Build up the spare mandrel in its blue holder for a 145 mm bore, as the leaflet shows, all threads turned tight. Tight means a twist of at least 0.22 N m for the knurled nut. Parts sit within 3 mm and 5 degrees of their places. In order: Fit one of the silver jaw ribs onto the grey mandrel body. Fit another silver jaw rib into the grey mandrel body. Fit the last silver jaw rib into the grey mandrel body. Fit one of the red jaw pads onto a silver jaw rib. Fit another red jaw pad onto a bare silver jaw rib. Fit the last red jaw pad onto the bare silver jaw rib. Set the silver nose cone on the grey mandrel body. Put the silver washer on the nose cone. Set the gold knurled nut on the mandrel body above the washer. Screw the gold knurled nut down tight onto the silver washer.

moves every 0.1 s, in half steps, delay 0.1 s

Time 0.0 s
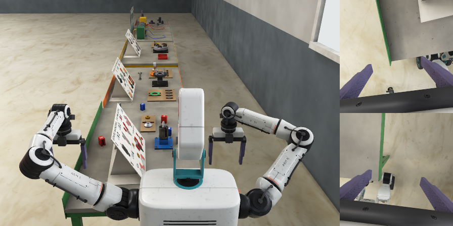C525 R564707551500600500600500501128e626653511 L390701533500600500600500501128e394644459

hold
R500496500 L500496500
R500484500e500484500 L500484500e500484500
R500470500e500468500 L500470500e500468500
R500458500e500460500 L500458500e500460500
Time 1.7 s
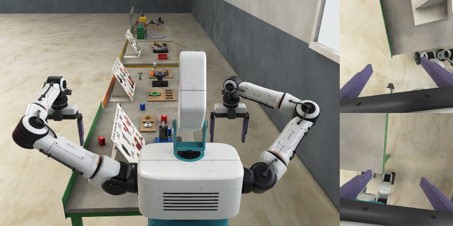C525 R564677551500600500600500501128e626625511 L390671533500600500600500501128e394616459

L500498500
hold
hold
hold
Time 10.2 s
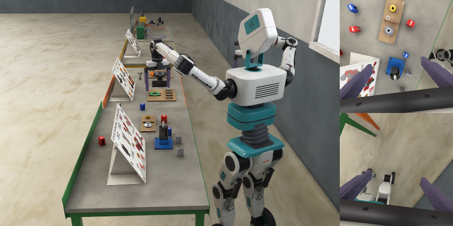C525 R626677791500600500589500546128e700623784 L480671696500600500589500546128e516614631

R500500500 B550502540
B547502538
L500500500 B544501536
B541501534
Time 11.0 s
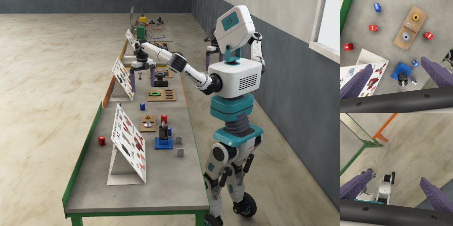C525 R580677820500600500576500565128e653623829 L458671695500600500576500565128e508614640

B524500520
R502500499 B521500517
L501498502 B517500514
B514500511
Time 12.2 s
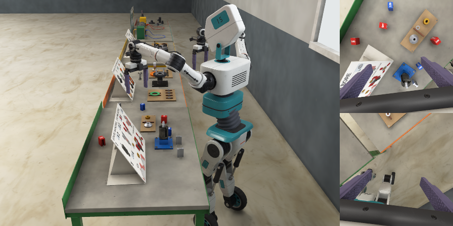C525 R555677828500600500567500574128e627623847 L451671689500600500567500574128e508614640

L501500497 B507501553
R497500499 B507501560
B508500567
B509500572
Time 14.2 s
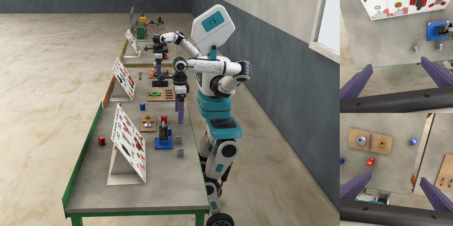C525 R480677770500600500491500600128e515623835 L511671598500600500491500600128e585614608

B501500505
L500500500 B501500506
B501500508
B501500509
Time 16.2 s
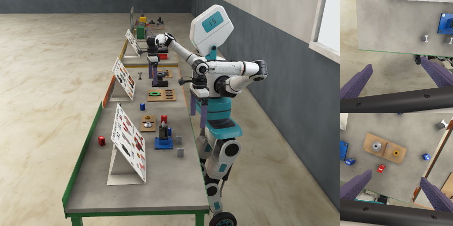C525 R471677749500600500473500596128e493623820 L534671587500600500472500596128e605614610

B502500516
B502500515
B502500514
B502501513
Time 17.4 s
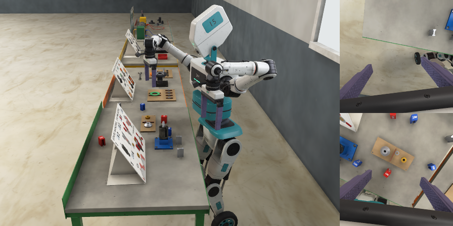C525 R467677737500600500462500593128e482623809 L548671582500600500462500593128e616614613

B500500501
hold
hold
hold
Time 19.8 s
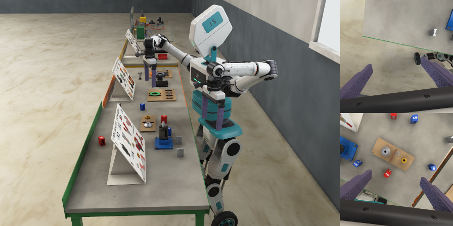C525 R467677736500600500462500592128e481623809 L550672581499600501461499592128e617614613

L518532495506490503500e520532487
L519542497508488502500e525544482
L518554499511486503500e524550480
L514562504514488504500e524556480
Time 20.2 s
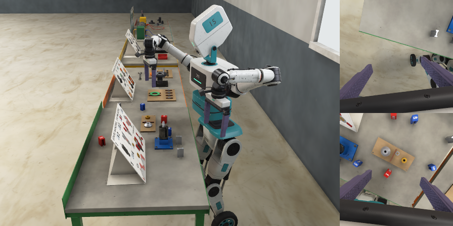C525 R467677736500600500462500592128e481623809 L554680581497600506453493588128e622621610

L506570511514490504500e517564477
L496574518514490501500e509568475
L483578527514494501500e501574472
L471578538514498501500e491576471
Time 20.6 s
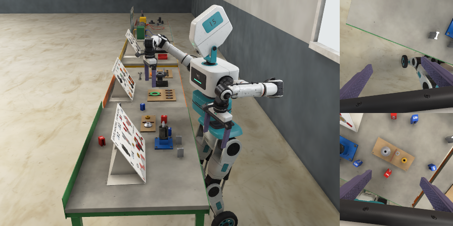C525 R467677736500600500462500592128e481623809 L554696584493598517446482582128e626635605

L459574547513500500500e479576470
L450568554511504499500e466570471
L440560562506510499500e454562470
L435550565504512500500e446554472
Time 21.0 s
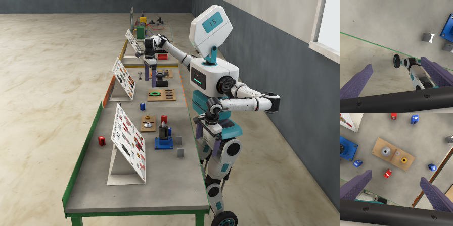C525 R467677736500600500462500592128e481623809 L544712595493596526448474581128e622652599

L433540566500514500500e439548476
Re500500500 L436532566497516499500e432534480
L437522564493518499500e431518481
L435514565488520499500e418508483
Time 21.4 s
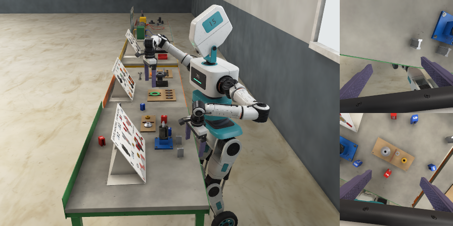C525 R467677736500600500462500592128e481623809 L531720608497596526456475586128e609662593

L444508557487518500500e424498489
L457504546485516501500e435492494
L464500538483516502500e444486496
L470498530485514501500e451482497
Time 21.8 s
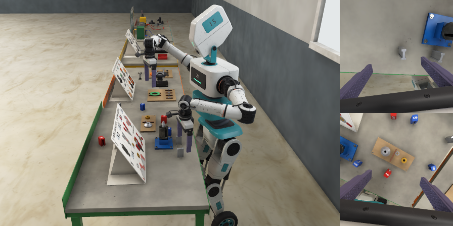C525 R467677736500600500462500592128e481623809 L519722620501599515469486594128e592662591

Re500502500 L474496523485512501500e457478500
L480496518486508503500e463480504
L484496513489506501500e474480503
L490496507492506502500
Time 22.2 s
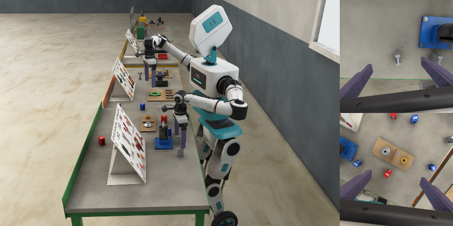C525 R467677736500600500462500592128e481623809 L513721625500600503477497597128e582658591

L493498504494504501500
hold
hold
L500502500
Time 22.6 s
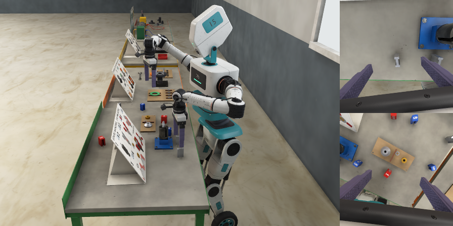C525 R467677736500600500462500592128e481623809 L512721626500600500479500598128e579656591

L500512500
L498526501500500500460
L498542501502500499460
L498556501502502499460
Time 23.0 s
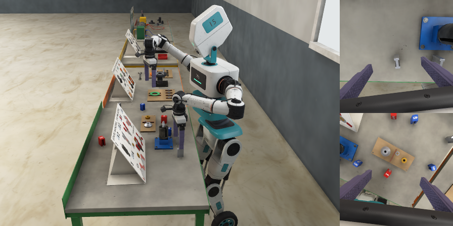C525 R467677736500600500462500592128e481623809 L512724626500600500479500598128e578657591

L498562501
L498558501499500503460e500514500
L498546501499500503460e500510500
L500532500500500500460e497504499
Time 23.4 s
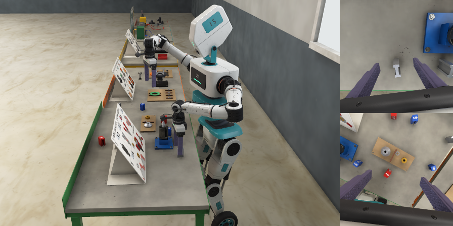C525 R467677736500600500462500592128e481623809 L512738626500600500480500598088e578661591

L500516500500500500460e498502501
L499502498500500500460
L500500500500500500460
hold
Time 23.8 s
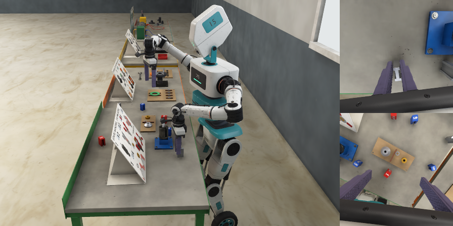C525 R467677736500600500462500592128e481623809 L511741626500600500480500598016e577662592

hold
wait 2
L500490500
L500476500
L496450505
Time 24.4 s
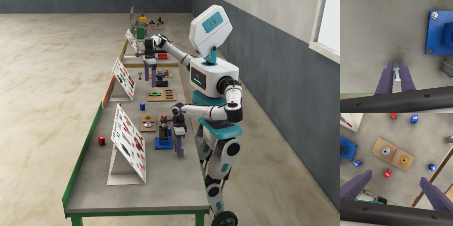C525 R467677736500600500462500592128e481623809 L512740626501600500480500598016e577662592

L489428513
L474420528500502500500
L457418543500506500500
L450420554500508500500
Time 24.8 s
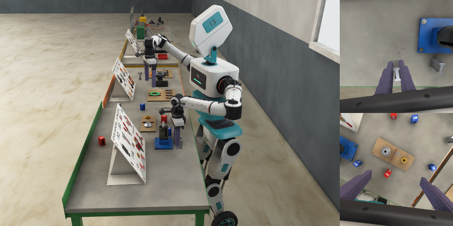C525 R467677736500600500462500592128e481623809 L509726629500600501481499598016e574658592

L446422561500510500500
L446424561500510500500e423458535
L446426561502510499500e428456539
L445426562502510499500e431460544
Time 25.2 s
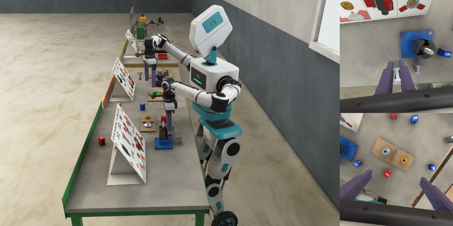C525 R467677736500600500462500592128e481623809 L497709642500600500488500599016e557650598

L445434562501510502500e432464550
L443468563499508503500e436480550
L445506559e441496547
L465544540500502500500e464516526
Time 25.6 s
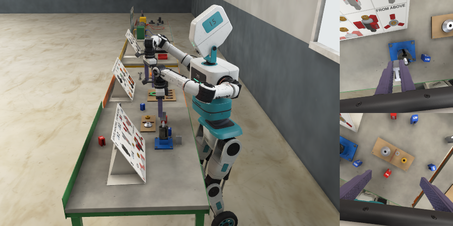C525 R467677736500600500462500592128e481623809 L485696656500600501495499600016e542642609

L484562517e485528506
L497554504e499528494
L500534500e502516495
L500514500e503506496
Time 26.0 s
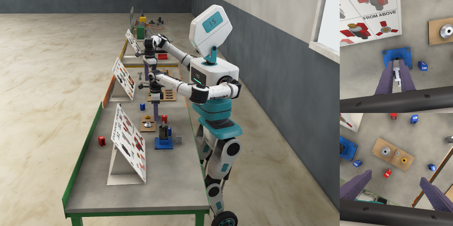C525 R467677736500600500462500592128e481623809 L480707661501600501496499600016e536647612

Le502500499
hold
hold
L500500500
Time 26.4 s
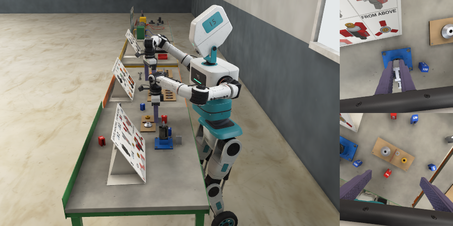C525 R467677736500600500462500592128e481623809 L480709661500600501496499600016e536648612

L500502500
L498504501
L498506501
L500510500
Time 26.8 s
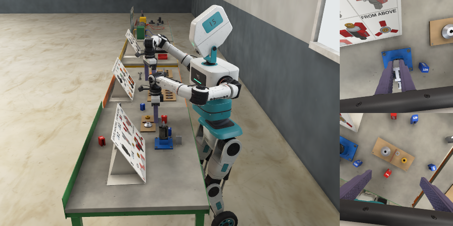C525 R467677736500600500462500592128e481623809 L479710661500600501496499600016e536648612

L500510500
L500510500
L500510500
L500510500
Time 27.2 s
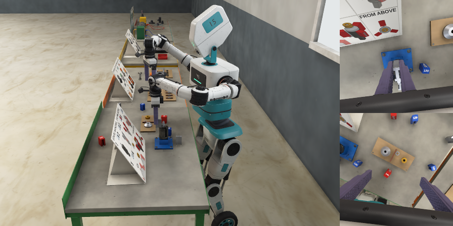C525 R467677736500600500462500592128e481623809 L479712661501600501496499600016e536649612

L500508500
L500508500
L500510500
L500510500
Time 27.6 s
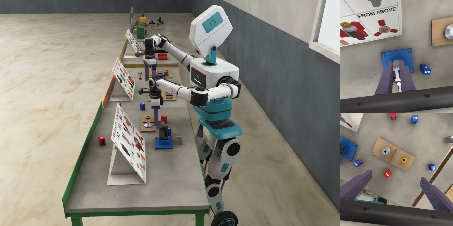C525 R467677736500600500462500592128e481623809 L479715661500600501496499600016e536650612

L500510500
L500510500
L500510500
L500508500
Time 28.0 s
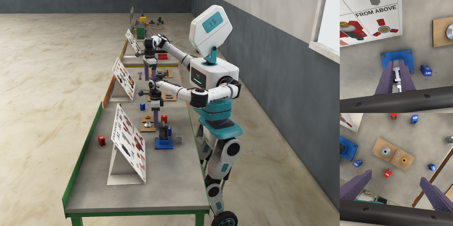C525 R467677736500600500462500592128e481623809 L479717661500600501496499600016e536652612

L500508500
L500510500
L500510500
L500510500
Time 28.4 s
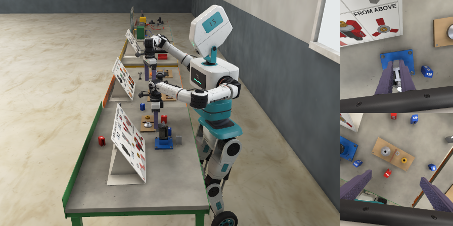C525 R467677736500600500462500592128e481623809 L479719661500600501496499600016e536653612

L500510500
L500510500
L500508500
L500508500
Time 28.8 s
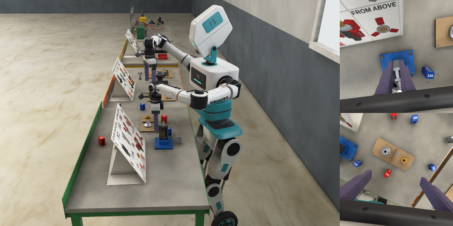C525 R467677736500600500462500592128e481623809 L479722661500600501496499600016e536654612

L500510500
L500510500
L500510500
L500510500
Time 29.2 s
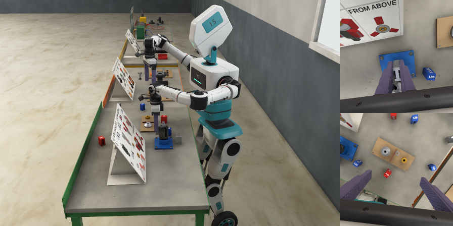C525 R467677736500600500462500592128e481623809 L479724661500600501496499600016e536655612

L500510500
L500508500
L500504500
hold
hold
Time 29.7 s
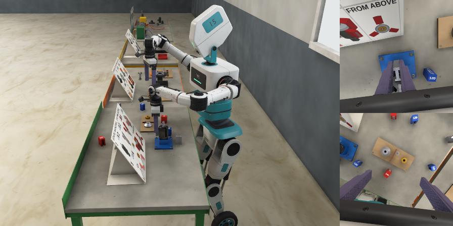C525 R467677736500600500462500592128e481623809 L479726661501600501496499600016e536656612

L500500500
hold
hold
hold
L500500500500500500515
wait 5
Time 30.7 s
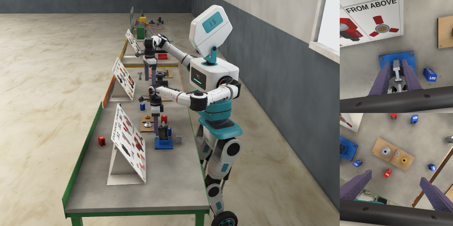C525 R467677736500600500462500592128e481623809 L479726661501600501496499600031e536656612

R496502502500502500460 L500496500
R490508510500508500460 L500488500
R476518522500518500460 L500470500
R458530536500534500500 L503444501
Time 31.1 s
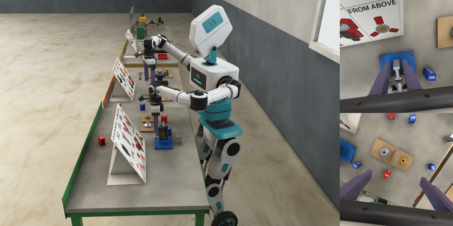C525 R466678738500600500466500594128e481624810 L479724661500600501496499600031e536656612

R440540548500550500460 L514424501500500500521
R428546557500568500460 L541416501500502500500
R424550561500580500470e506524533 L568432500500504500500
R427550562501584502500e508520527 L590474499500506500500
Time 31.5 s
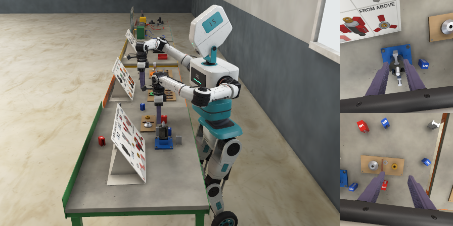C525 R452688749501600500509500600053e481630816 L486707662500600501497499600049e539649610

R428548559501584502500e504520520 L598520501499506498500e553504463
R429548559501584502500e501520515 L590558502499506498500e546520466
R430546556501586502500 L569580501501506497500e534532475
R430546556501586502500 L547584502e519540485
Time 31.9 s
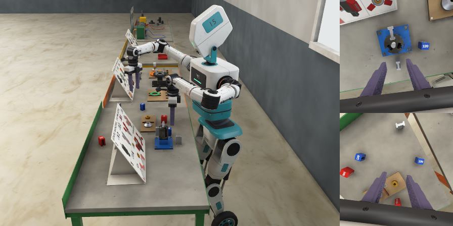C525 R436699762501600500568500573052e482634821 L505714662499600500502500600052e549649602

R429548559501584502500 L526572502
R426550560501584502500 L510550501
R422552562501582502500 L503528501
R420554563501576502500 L500512500
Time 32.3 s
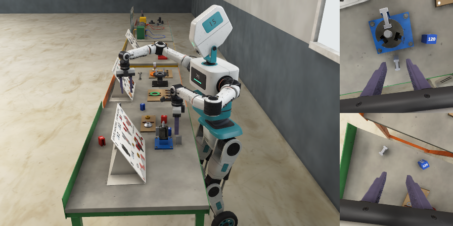C525 R420709775501600500599499517052e480638820 L510727662500600501502499600052e552657600

R428558557499564503500
R448564542499542503500
R469562526501520502500
R484546509501506502500
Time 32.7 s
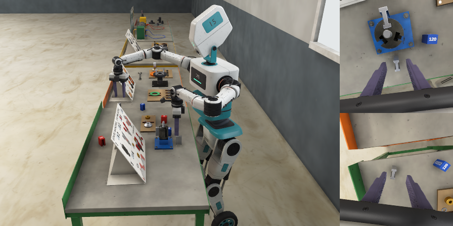C525 R406723787501600500597499475052e475645815 L510728662500600501502499600052e552658600

R495528498
R501512497
hold
hold
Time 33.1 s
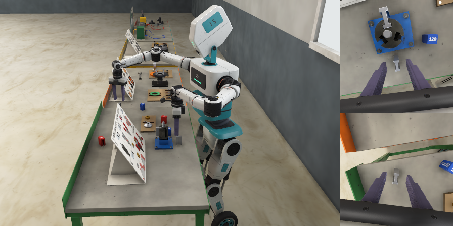C525 R405728787501600500597499474052e474648814 L510728662500600501502499600052e552658600

R498512501501500502484 L500512500500500500484
R499526503e499502498 L500526500498502501500
R501544502 L500542500
R500550500 L498552501
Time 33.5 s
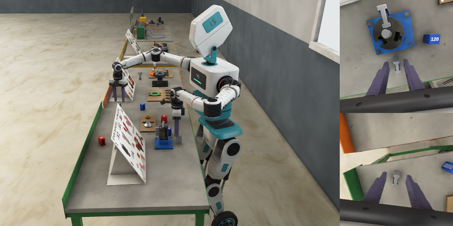C525 R405732788500600500597501474039e474649814 L510732662500600500503500600036e552659600

R501546502 L498546501
R500532500498500501464 L500532500500500500464
R502516499 L500516500
hold
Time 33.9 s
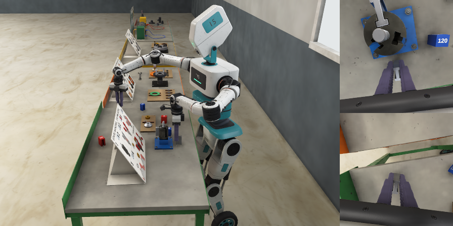C525 R406741788500600500597500474015e473652813 L510740662500600500503500600016e551664600

R500506500
hold
hold
R500494500 L502490499
R501478497 L503474496
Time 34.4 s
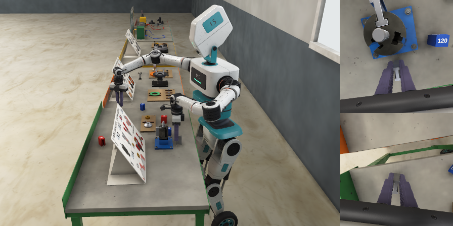C525 R406741788499600500597500474015e473653814 L510740662500600500503500600016e551664600

R508450489 L506444481e520468487
R521432475 L512424464
R540440449500502500500e513474516 L525432432
R559458423502504499500e511484512 L535448404
